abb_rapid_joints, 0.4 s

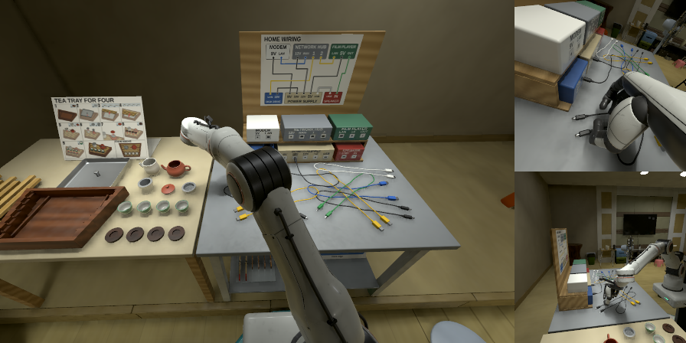R joints -31 45 65 -71 102 111, 722 203 48, 30 -4 -95, -12 -99 0, 12, tips 24 43 155, 25 91 157, 9 62 105, -14 57 94, -30 55 84. Torso joints 378. Base. Head -2 42. Camera 26 155 651, 74 -3 -67, -3 -100 0
MoveAbsJ [-30.9,44.5,65.3,-70.8,102.4,111.0], vmax, fine, tool0;
g_MoveTo 12.4;
Set_thumb [24.2,42.6,154.6];
Set_index [25.1,90.5,157.1];
Set_middle [9.3,62.0,105.4];
Set_ring [-14.0,57.0,94.1];
Set_little [-30.1,55.3,84.5];
Set_torso [377.8];
Set_base [0.0,0.0,0.0];
Set_head [-2.0,41.9];

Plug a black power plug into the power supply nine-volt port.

MoveAbsJ [-29.5,50.0,58.7,-71.1,102.4,109.2], vmax, fine, tool0;
g_MoveTo 12.2;
Set_thumb [24.7,43.3,154.9];
Set_index [25.0,90.5,157.0];
Set_middle [9.3,62.0,105.6];
Set_ring [-14.0,57.2,93.2];
Set_little [-30.1,55.2,84.3];
Set_base [0.1,0.0,0.0];
